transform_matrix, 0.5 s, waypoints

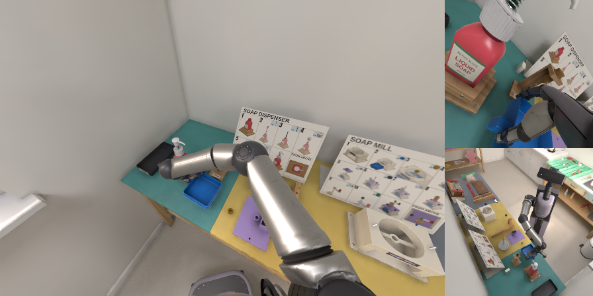R 534 30 86, 0 0 -100, 59 -81 0, 69, tips 14 0 105, 20 79 105, 5 82 105, -9 36 47. Base. Head -12 46. Camera 131 -16 683, 68 -14 -72, -20 -98 0
matrix: 0.810 0.586 0.003 0.534 0.586 -0.810 0.001 0.030 0.003 0.001 -1.000 0.086; gripper: 0.069; thumb: 0.014 0.000 0.105; index: 0.020 0.079 0.105; middle: 0.005 0.082 0.105; ring: -0.009 0.036 0.047
base: 0.000 0.000 0.000
head: -0.202 0.800

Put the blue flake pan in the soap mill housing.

matrix: 0.363 0.932 -0.007 0.520 0.931 -0.363 -0.026 -0.015 -0.027 0.003 -1.000 0.284; gripper: 0.054; thumb: 0.014 0.035 0.102; index: 0.019 0.060 0.105; middle: 0.005 0.064 0.104
